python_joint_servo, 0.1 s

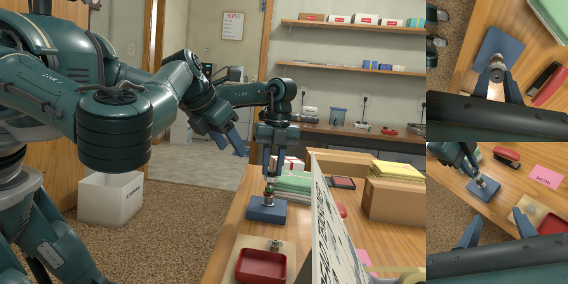R joints 76 40 -71 126 -124 76 48, 453 -42 209, 53 40 -75, 59 -80 0, 56. L joints 75 18 -65 66 -112 101 -43, 573 124 120, 0 0 -100, 100 8 0, 25. Torso joints 332. Base. Camera 409 -873 380, 1 98 -19, 100 1 9
right.servo_j([1.325, 0.691, -1.244, 2.205, -2.160, 1.320, 0.841])
right.gripper.move(0.056)
left.servo_j([1.305, 0.319, -1.140, 1.149, -1.950, 1.770, -0.757])
left.gripper.move(0.025)
torso.move(0.332)
base.move(0.000, 0.000, 0.000)

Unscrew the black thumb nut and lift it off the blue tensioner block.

left.servo_j([1.299, 0.313, -1.126, 1.146, -1.963, 1.777, -0.568])
left.gripper.move(0.012)
